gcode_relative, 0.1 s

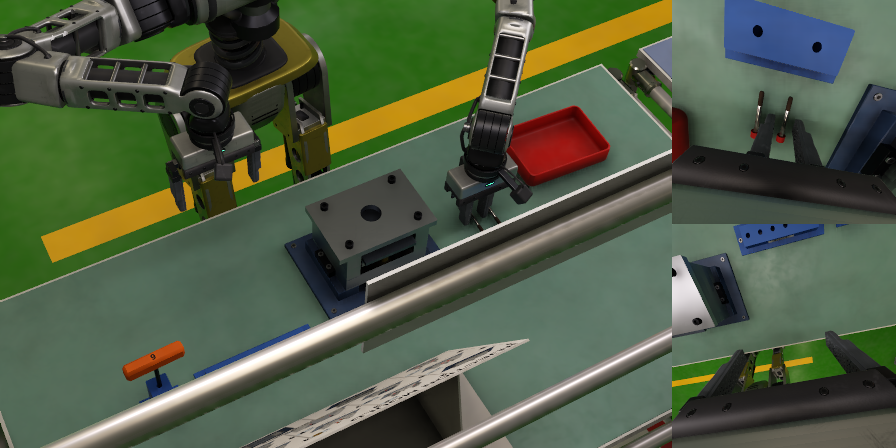R 378 -270 1143, 0 0 -100, -9 -100 0, 110. L 523 140 946, 0 0 -100, -11 -99 0, 26. Base. Camera 1295 -699 2374, -49 35 -80, 56 83 2

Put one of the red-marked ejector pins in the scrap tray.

T2 G91 G1 X-0.7 Y-0.2 Z-1.3
